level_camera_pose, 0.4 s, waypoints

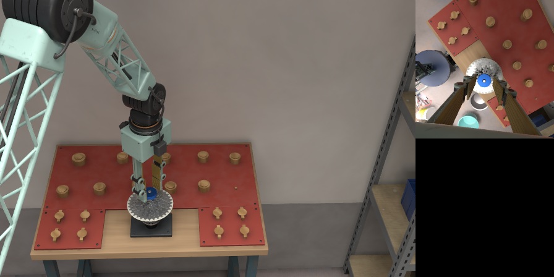R -140 1177 1137, 0 100 0, 63 0 77, 53. Base. Camera 1343, 2 65 76, 100 -3 0
R465794534500600500563500577053 B500500500

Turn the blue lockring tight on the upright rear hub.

R465794534500600500527500596030
